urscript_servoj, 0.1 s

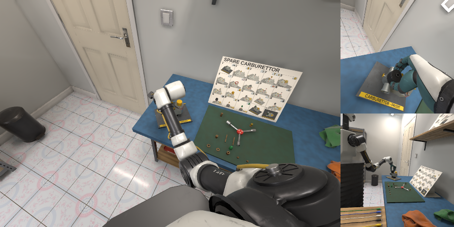R joints 26 1 90 -8 -76 14, 579 -267 119, 5 0 -100, 96 -26 5, 34, tips 15 22 124, 24 70 126, 6 70 125, -10 42 56, -22 42 51. Torso joints 395. Base. Head -26 49. Camera 68 -37 694, 58 -28 -76, -43 -90 0
servoj([0.4488, 0.0254, 1.5696, -0.1416, -1.3274, 0.2503])
rq_move(166)
set_thumb([0.015, 0.022, 0.124])
set_index([0.024, 0.070, 0.126])
set_middle([0.006, 0.070, 0.125])
set_ring([-0.010, 0.042, 0.056])
set_little([-0.022, 0.042, 0.051])
set_torso([0.395])
set_base([0.000, 0.000, 0.0000])
set_head([-0.4484, 0.8511])

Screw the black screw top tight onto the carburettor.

servoj([0.5103, -0.0924, 1.4074, -0.5573, -1.3843, 0.7330])
rq_move(204)
set_thumb([0.016, 0.032, 0.122])
set_index([0.023, 0.066, 0.125])
set_middle([0.006, 0.066, 0.124])
set_little([-0.021, 0.041, 0.051])
set_base([0.000, 0.000, 0.0003])
set_head([-0.4463, 0.8507])
